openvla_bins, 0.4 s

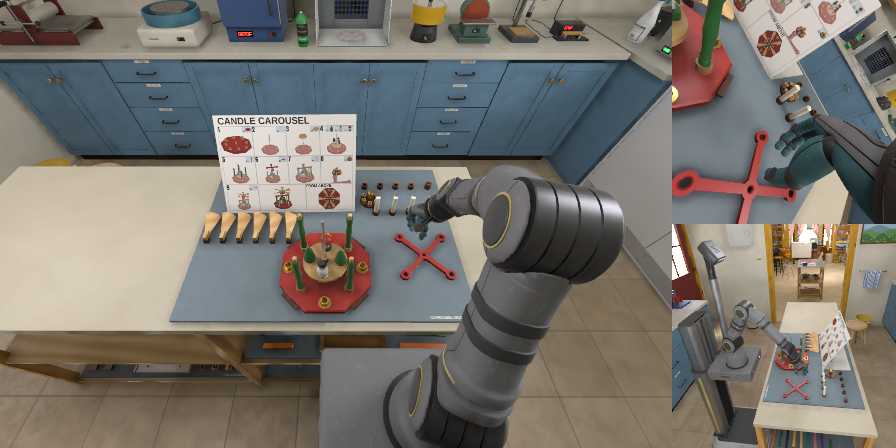R 222 21 771, 11 73 67, -29 -62 73, 26, tips 12 20 105, 20 59 105, 5 58 105. Base. Head 0 52. Camera 721, 0 -62 -78

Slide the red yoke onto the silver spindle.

154 140 145 141 83 96 82 128 128 128 128 128 128 128 128 128 128 128 128 128 128
